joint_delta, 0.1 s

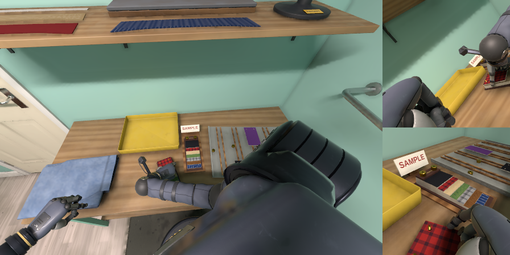R joints 6 -1 -37 74 -41 -97 157, 438 -165 31, 50 -17 -85, -32 -95 0, 50, tips 16 3 124, 15 92 125, 7 45 62, -10 43 56, -22 42 51. L joints 6 47 -25 97 110 -48 -78, 451 177 191, 18 -46 -87, -30 81 -50, 0, tips 21 -44 80, 18 -48 125, 6 -44 75, -10 -40 66, -22 -38 60. Torso joints 870. Base. Head -42 52. Camera 106 -50 795, 46 -41 -79, -67 -74 0

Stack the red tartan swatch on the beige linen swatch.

R501498501490500506505485t501522499i502478500m500499501r500499500l500500500 Lt500500500i500500500m500500500r500501501l500500500 B500500500
